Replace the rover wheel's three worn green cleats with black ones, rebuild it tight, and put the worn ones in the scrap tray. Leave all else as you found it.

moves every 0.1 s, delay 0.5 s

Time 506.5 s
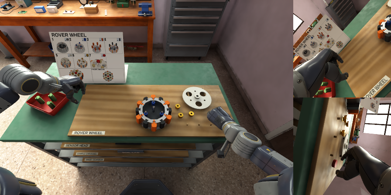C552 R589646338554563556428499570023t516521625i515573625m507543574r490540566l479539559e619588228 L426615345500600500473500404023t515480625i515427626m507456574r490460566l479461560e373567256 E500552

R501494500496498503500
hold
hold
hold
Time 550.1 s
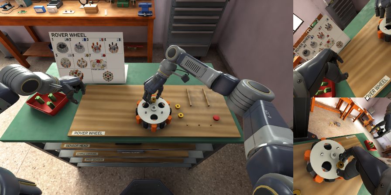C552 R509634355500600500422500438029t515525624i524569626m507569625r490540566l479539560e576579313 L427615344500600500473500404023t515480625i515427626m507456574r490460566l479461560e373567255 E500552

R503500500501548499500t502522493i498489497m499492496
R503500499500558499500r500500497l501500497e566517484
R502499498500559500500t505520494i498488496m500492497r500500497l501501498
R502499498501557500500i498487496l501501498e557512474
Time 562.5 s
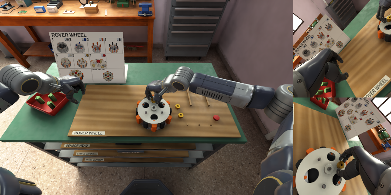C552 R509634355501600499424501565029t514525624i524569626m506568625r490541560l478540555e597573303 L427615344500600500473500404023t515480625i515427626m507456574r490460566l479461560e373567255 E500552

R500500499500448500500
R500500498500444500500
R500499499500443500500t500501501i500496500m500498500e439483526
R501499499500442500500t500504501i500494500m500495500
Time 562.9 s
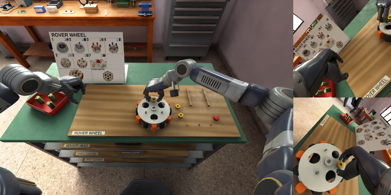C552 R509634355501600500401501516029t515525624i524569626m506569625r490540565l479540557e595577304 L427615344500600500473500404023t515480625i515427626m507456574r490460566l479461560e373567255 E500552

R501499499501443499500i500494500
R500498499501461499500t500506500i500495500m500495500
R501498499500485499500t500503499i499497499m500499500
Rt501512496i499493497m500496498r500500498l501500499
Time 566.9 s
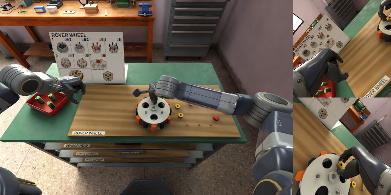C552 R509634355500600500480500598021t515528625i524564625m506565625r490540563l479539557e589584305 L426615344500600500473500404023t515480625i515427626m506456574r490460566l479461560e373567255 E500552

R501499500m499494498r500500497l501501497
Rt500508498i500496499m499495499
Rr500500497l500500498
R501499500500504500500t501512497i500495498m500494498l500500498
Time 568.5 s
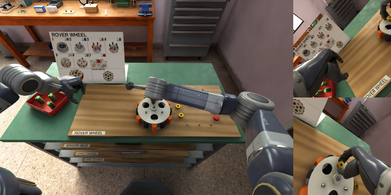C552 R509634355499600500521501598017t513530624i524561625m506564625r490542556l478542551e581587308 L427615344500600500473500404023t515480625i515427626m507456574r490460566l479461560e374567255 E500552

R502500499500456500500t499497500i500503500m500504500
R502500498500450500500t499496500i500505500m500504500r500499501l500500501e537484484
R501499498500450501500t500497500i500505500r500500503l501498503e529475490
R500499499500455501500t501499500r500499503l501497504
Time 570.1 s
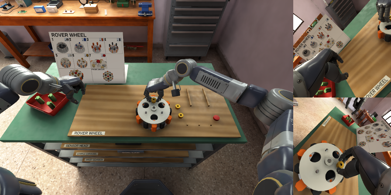C552 R509634355500600499402500520021t515529625i524565626m507564625r490540566l479539559e594579303 L427615344500600500473500404023t515480625i515427626m507456574r490460566l479461560e373567255 E500552

R500499499500539500500t506512497l500500498
R500499499500543500500t508512497r500501497l500500498
R500499499501548500500e471515514
R501499500501552500500t511512497i498493498r500501498l500501498
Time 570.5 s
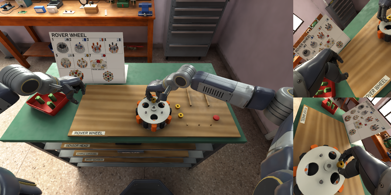C552 R509635355501600499422501562018t512531624i524564625m506564625r490540562l479539556e598575302 L427615344500600500473500404023t515480625i515427626m507456574r490460566l479461560e373567255 E500552

R501499501500555500500e453513519
R499499500500555500500
R499499499500550499500t508509498i498495499m500498500r500501499e450509513
R497499499500528500500t504502500i500499500m500502501r500501500
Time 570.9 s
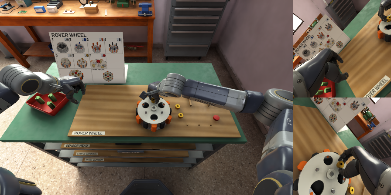C552 R509634355500600499471501596018t511531624i525563625m506564625r490540559l479540553e594579304 L427615344500600500473500404023t515480625i515427626m507456574r490460566l479461560e373567255 E500552

R496499500500501500500t503498500i501502500m500504501r500500501l500500501
R497499501500474500500t504496501i501503500m500505501r500499501e522493497
R499500501500454500500t504496500i500504500m500505500
R501500499499445500500t502497500i500504500m500505500e551488484
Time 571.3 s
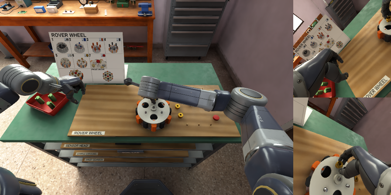C552 R510634355499600500550501587014t508532623i524563625m506559623r490541557l478541552e575585311 L426615344500600500473500404023t515480625i515427626m507456574r490460566l479461560e373567255 E500552

R502499498500448500500t505502500i499495500m500501500r500500508l501498507
R502499498500466501500t504501500i499495500m500501500
R501500499500484501500m500501500e513495494
R500500499t501502500i499499500m501500500
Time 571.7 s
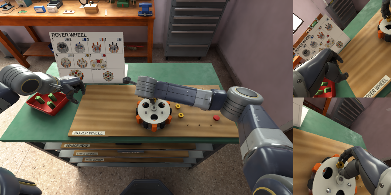C552 R509634355500600500539500592022t509528624i525565625m506564625r490541558l478541552e573585312 L427615344500600500473500404023t515480625i515427626m507456574r490460566l479461560e374567255 E500552

Rt501507499i499497499m500497500r500500499l500501499
Rr500500497l501500497
Rt501507499i500496499l501500497
R500499499m500498500r500500497l501500497
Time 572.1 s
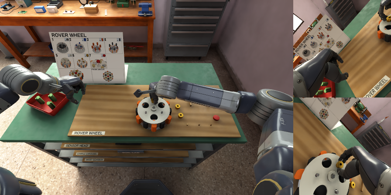C552 R509634355501600500478500598023t514527624i524564626m506567625r490540565l479539559e590581306 L426615344500600500473500404023t515480625i515427626m507456574r490460566l479461560e373567255 E500552

Rt501506499i500495499r500500497
Rt501507498i499494498m500498499l500500498
Rt501509498i499493498m500498499r500500497l500500498
R500500499500507500500t502515496i499491497m500495498l500501498
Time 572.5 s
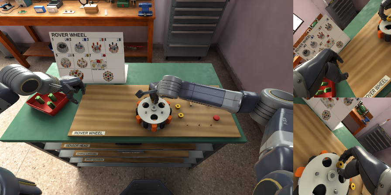C552 R509634355500600500476500597020t514529624i523564625m506564625r490540564l479539557e592580305 L427615344500600500473500404023t515480625i515427626m507456574r490460566l479461560e373567255 E500552

R500500499500519500500t502518495i498489497m500494498r500501497
R500499499500527500500t503520494m500493498l500501499e477507510
R500499499500530500500t505522493i498488496m499492497l500501499
R500499499500523500500t508524491i498487495m499490495r499501498l500501499
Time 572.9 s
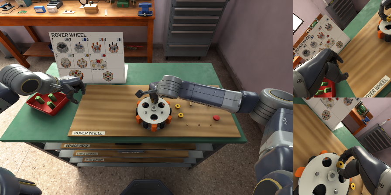C552 R509634355500600500476500597019t514529624i524564625m506563624r490540561l479539555e591580305 L427615344500600500473500404023t515480625i515427626m507456574r490460566l479461560e373567255 E500552

R501499499t511525491m499488495l500501499
Rt514525491r499501499l500501499
R502499499500501500500t515525491r500501499
Rt515525491i497488496
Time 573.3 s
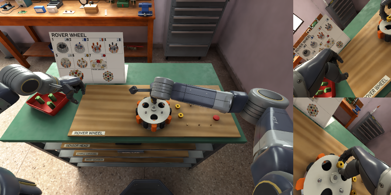C552 R509634355500600499506501600017t510531624i524562625m507563625r491541558l479540553e586582308 L427615344500600500473500404023t515480625i515427626m507456574r490460566l479461560e373567255 E500552

hold
Rt516525491
hold
R501499500t517524491m500489495
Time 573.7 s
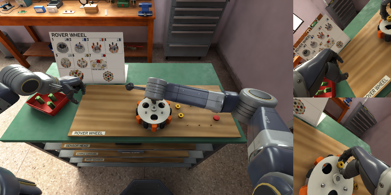C552 R509635355500600499520501598016t507532623i525561625m506564625r490542556l478542551e581584309 L427615344500600500473500404023t515480625i515427626m507456574r490460566l479461560e373567255 E500552

Rt517523492i497488496
Rm499490496
Rt517523492m499490496
R500499500t517522492i497489496
R500499500501499500500t512516495i498492497m500494497
R500499500501492500500t503505499i499497499m500499499e507495499
R500499500500487500500t499499500i500501500m500502500
R500499500500491500500t499498500i500502500m500503500
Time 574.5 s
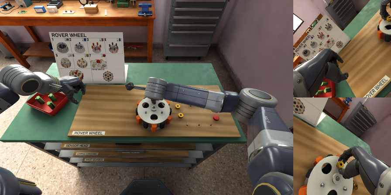C552 R509634355500600499520501598016t509531624i525562625m506563624r490543556l478542551e581584309 L427615344500600500473500404023t515480625i515427626m507456574r490460566l479461560e373567255 E500552

Rt500498500i500504500m500504501
Rt501496500i500505500m500505501r500500501
Rt504494500i500506500m501505501r500497503l500500503
Rt505495500i499504500r500498506l500499504
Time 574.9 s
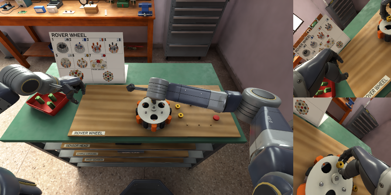C552 R509634355500600500512500599018t510530624i525562625m505562624r490543556l478542551e582583309 L427615344500600500473500404023t515480625i515427626m507456574r490460566l479461560e373567255 E500552

Rt504498500r500499504l501498506
R501500498r500500503
Rt502501500r500500502l500500502
Rr500500502l500500502
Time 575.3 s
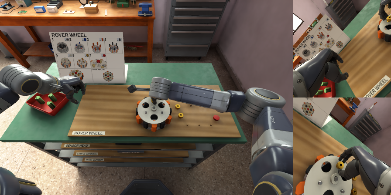C552 R509634355500600500507500600027t509526624i525567625m505567625r490542556l478542551e584582308 L427615344500600500473500404023t515480625i515427626m507456574r490460566l479461560e373567255 E500552

Rr500500502
Rt501500501r500500502
Rr500500502
R500495499r500500502l500499501
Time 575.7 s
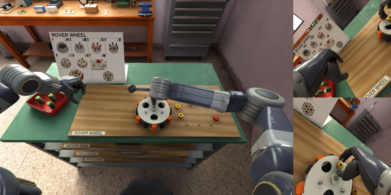C552 R509634355500600500507500600032t514523624i524570625m506570625r490540562l479540557e584582308 L427615344500600500473500404023t515480625i515427626m507456574r490460566l479461560e373567255 E500552

R501487498t500499500i500501500m500501500
R510484495500491500500t500498500i500502500m500502500
R524486491500478500500m500502500e539488481
R535490487500469501500e554486467
R539496484500464501500e555481459
R539499484499463500500e548476458
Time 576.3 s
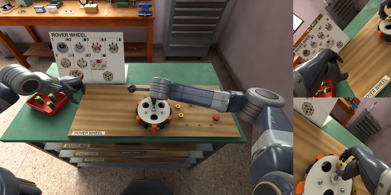C552 R509634355500600500507500600031t515524625i524570625m506570625r490540565l478540559e584582308 L427615344500600500473500404023t515480625i515427626m507456574r490460566l479461560e373567255 E500552

R536501486499465500500e536480462
R532503488500469501500e526487467
R531506489500471501500
R529518490500473501500
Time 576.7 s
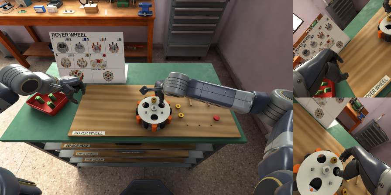C552 R518628352500600500478500598035t515522625i524572625m506572625r490540566l478539560e599577300 L427615344500600500473500404023t515480625i515427626m507456574r490460566l479461560e374567255 E500552

R524531490500476501500
R517530493500483500500
R510521496500491500500
R504511497500496500500
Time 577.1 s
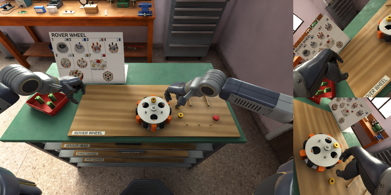C552 R533629346501600499432501574035t515522625i524572625m506572625r490540566l478539560e615569284 L426615344500600500473500404023t515480625i515427626m507456574r490460566l479461560e373567255 E500552

R502504498500498499500
hold
R500500499
hold
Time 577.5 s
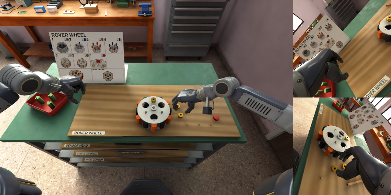C552 R543639342500600500411500547035t515522625i524572625m506572625r490540566l478539560e618577275 L426614344500600500473500404023t515480625i515427626m507456574r490460566l479461560e373567255 E500552

hold
hold
hold
R500499499
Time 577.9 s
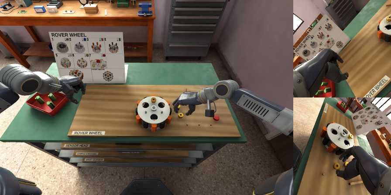C552 R545642342500600499410501543035t515522625i524572625m506572625r490540566l478539560e618579274 L426615344500600500473500404023t515480625i515427626m507456574r490460566l479461560e373567255 E500552

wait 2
R499504499t500501500i500499500m500499500
R499509499e498502502
R500512499e498504501
R500513499e497507501
R500512499e498507500
R500508499t500505500i500497500m500496500e498505500
R500505499t500506500i500490500m500490500e499503500
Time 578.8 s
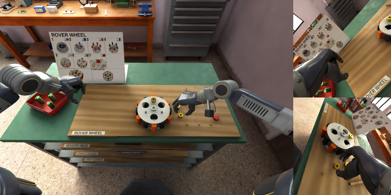C552 R544643342500600499410501543035t515522625i524572625m506572625r490540566l478539560e618579275 L426615344500600500473500404023t515480625i515427626m507456574r490460566l479461560e373567255 E500552

Rt500506500m500495500
R500500499t500505500i500495500m500495500
Rt500504499i499500500m500498499
Rt500510497i499497499m500495498r500500498l501501498
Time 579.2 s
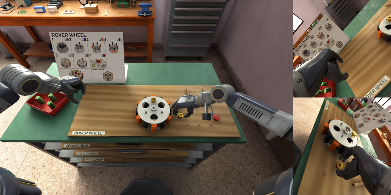C552 R544648342500600499410501543033t515523625i524571625m506571625r490540566l478539560e617581275 L426615344500600500473500404023t515480625i515427626m506456574r490460566l479461560e373567255 E500552

Rt501517494i499493497m500492496r500500497
Rt501518494i499492497m499491496l501501497
Rt501518494i499491497m499490496r500500497
Rt501517495r500500497l500500498
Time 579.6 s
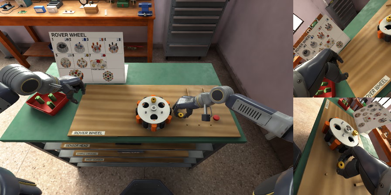C552 R544650342500600499410501543021t515528625i524563625m506565626r490540566l478539560e617582275 L426615344500600500473500404023t515480625i515427626m507456574r490460566l479461560e373567255 E500552

Rr500500497l500500498
R500498499r500500497l500500498
R500493499
R500484499r500501497l500501498
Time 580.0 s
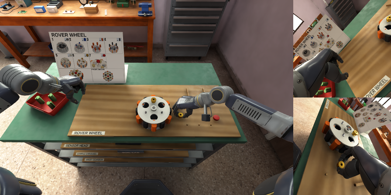C552 R544650342500600499410501543018t516530624i524563625m506564625r490540563l479540557e616582275 L426615344500600500473500404023t515480625i515427626m507456574r490460566l479461560e373567255 E500552

R500470499
R500459499500499500500e505479503
R496458499500495500500r499501498l500501498e503478507
R490464498500488500500e498484513
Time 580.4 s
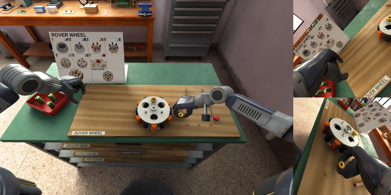C552 R544650342500600499410501543018t515530624i524562625m506563625r490540560l479540555e616582275 L426615344500600500473500404023t515480625i515427626m506456574r490460566l479461560e373567255 E500552

R480477498500476500500e488494526
R471489498500464500500r500502499e478502537
R466496497500458500500e468504545
R464499496500456500500e461502547
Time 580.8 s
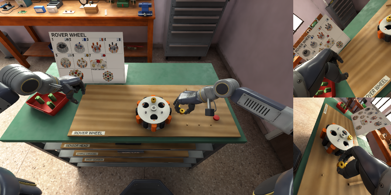C552 R544638342501600499409501542018t515530624i524562625m506563625r490541557l478541553e618576275 L426615344500600500473500404023t515480625i515427626m507456574r490460566l479461560e373567255 E500552

R463500496500455500500e454499547
R463499496500455500500e447497545
R464499496500455500500e442495540
R464499496500455500500e436493535
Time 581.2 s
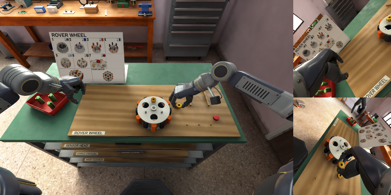C552 R536627341501600500400501508018t515530624i524562625m506563625r490542556l478542551e613573286 L426615344500600500473500404023t515480625i515427626m507456574r490460566l479461560e373567256 E500552

R465500496500456500500e433492528
R467500496500459500500e434492520
R475501497500468500500e447495511
R484503497500478500500e463497505
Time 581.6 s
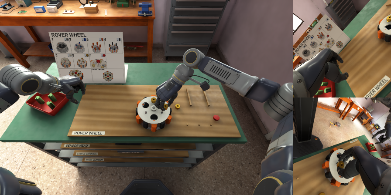C552 R520627340501600500418501443018t515530624i524562625m506563625r490543555l478542551e594572305 L427615344500600500473500404023t515480625i515427626m507456574r490460566l479461560e373567255 E500552

R493506498501489500500e480500502
R499508499501496500500e492502500
R501506499
hold
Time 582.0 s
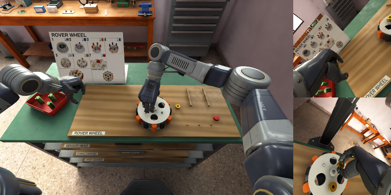C552 R504627338501600500471500404018t515530624i524562625m506563625r490543555l478542551e567569318 L427615344500600500473500404023t515480625i515427626m507456574r490460566l479461560e373567255 E500552

R500500499
hold
hold
hold
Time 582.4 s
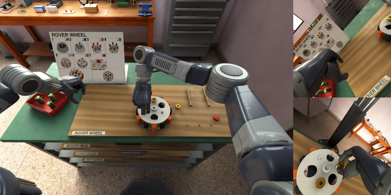C552 R500630338501600500492500400018t515530624i524562625m506563625r490543555l478542551e557569319 L427615344500600500473500404023t515480625i515427626m507456574r490460566l479461560e374567255 E500552

hold
hold
R502499498
hold
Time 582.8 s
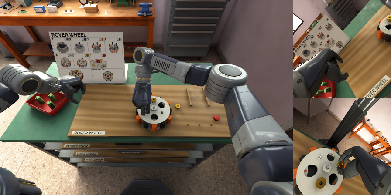C552 R499630338501600500492500400018t515530624i524562625m506563625r490543555l478542551e556569319 L427615344500600500473500404023t515480625i515427626m507456574r490460566l479461560e373566255 E500552

hold
Rt500517495
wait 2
R501500499
R501502499
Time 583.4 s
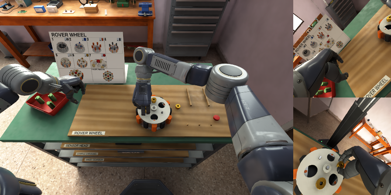C552 R500630338501600500492500400018t515530624i524562625m506563625r490543555l478542551e557569319 L427615344500600500473500404023t515480625i515427626m507456574r490460566l479461560e373567255 E500552

R500504499
R500504499
R501503499
R501503499
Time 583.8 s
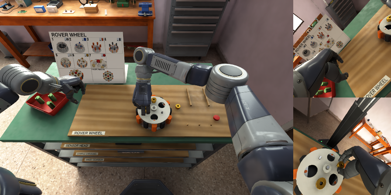C552 R500630338501600500491500400018t515530624i524562625m506563625r490543555l478542551e557569319 L427615344500600500473500404023t515480625i515427626m507456574r490460566l479461560e373567255 E500552

R501503499
R501503499
R501502499
hold
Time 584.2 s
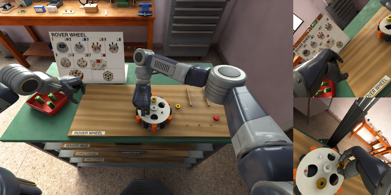C552 R499632338501600500491500400018t515530624i524562625m506563625r490543555l478542551e556570319 L427615344500600500473500404023t515480625i515427626m507456574r490460566l479461560e373567255 E500552

hold
R500502499500525500500t502521493i498491497m500489495
R500502499500550500500m500488495e547511492
R501502500500558501500t501522493
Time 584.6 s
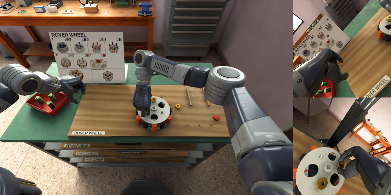C552 R499633338501600500492500400018t515530624i524562625m506563625r490543555l478542551e556571319 L427614344500600500473500404023t515480625i515427626m506456574r490460566l479461560e373567255 E500552

R501502500501559501500m500489496e558511480
R501501500501559500500
R501501500500557501500e546500478
R500501501500548501500e533488485
R500501501500538501500e519471495
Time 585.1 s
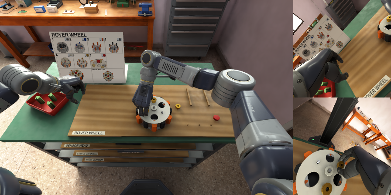C552 R500634338501600500457501410018t515530624i523562625m506563624r490543555l478542551e566573317 L427615344500600500473500404023t515480625i515427626m506456574r490460566l479461560e374567255 E500552

R501501501500533501500e509452502
R501501501501531500500e499446505
R501502501501528500500e491451506
R502501501500525501500e487461505
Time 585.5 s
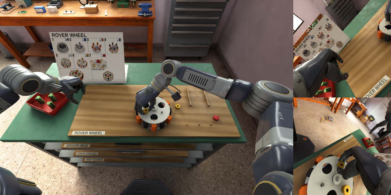C552 R499634338501600500403501475018t515530624i523562625m507563625r490543555l478542551e588575309 L427615344500600500473500404023t515480625i515427626m507456574r490460566l479461560e373567256 E500552

R502501500500523500500
R502502500500522500500
R502502500500524500500
R502502500500532500500e497527504
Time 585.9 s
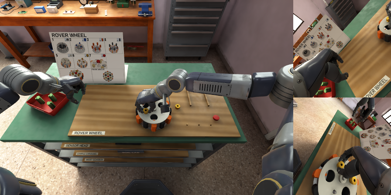C552 R499634339501600500404501527018t515530624i523562625m507563625r490543555l478542551e593557309 L427615345500600500473500404023t515480625i515427626m506456574r490460566l479461560e373567256 E500552

R502502500500540500500
R502501500500546500500t503522492e475528512
R502502501500553499500
R502502500501558499500e450526517
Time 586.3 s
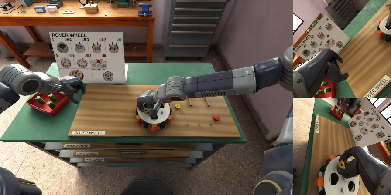C552 R499634338500600499419501559018t515530624i523561624m507563625r490543555l478542551e589547310 L427615345500600500473500404023t515480625i515427626m506456574r490460566l479461560e374567256 E500552

R502501500501560499500
R502501500500550499500t501514496i499495498m499493497e454518508
R502500499500525499500t500502500i500499500m500499500
R502499499500496499500t500499500i500501500m500501500
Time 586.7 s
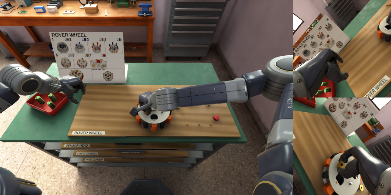C552 R499634338499600499463501593018t514530624i523562625m507563625r490543555l478542551e585559313 L427615344500600500473500404023t515480625i515427626m506456574r490460566l479461560e373567256 E500552

R502500499500468500500t501498500i500503500m500502500
R502500499500450500500t500497500i500504500m500504500e546483491
R502499499500443500500e552477486
R502499499500444501500t499498500e547474483
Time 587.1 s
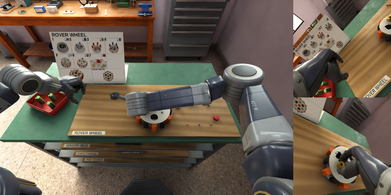C552 R499634339499600499543501590018t514529624i523561624m507563625r490543555l478542551e565568319 L427615344500600500473500404023t515480625i515427626m507456574r490460566l479461560e374567256 E500552

R501499498500449501500t500499500i500501500m500501500r500498504l501498502
R501499498500454501500i500502500m500501500l500499503e521472488
R501499499500463501500r500498507l501498506e506464494
R501498500500473501500i500502501r500500504l500500504e495465498
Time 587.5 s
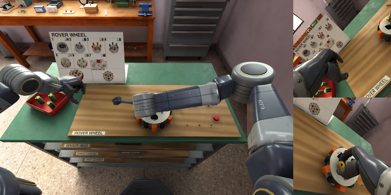C552 R499634339500600499506501600024t515526624i523565625m507566625r490543555l478542551e574565317 L427615344500600500473500404023t515480625i515427626m507456574r490460566l479461560e374567255 E500552

R500499500500478501500r500500503l500500502
R500499500501480501500r500500502l500500502
R501499501501480501500r500500502e512518497
R501499500500478500500r500500502e520544495
